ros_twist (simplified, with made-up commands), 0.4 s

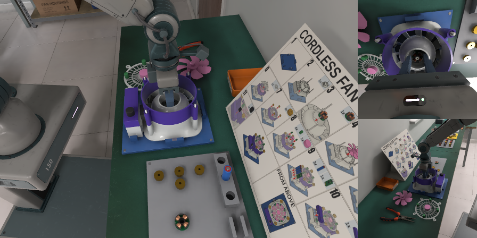R 512 98 77, 0 0 -100, 22 -97 0, 32. Camera 605 -335 542, -10 61 -78, 99 10 -5

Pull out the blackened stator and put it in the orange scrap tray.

twist: {linear: {x: 0.000, y: 0.000, z: -0.014}, angular: {x: 0.00, y: 0.00, z: 0.00}}
gripper: {position: 0.032}
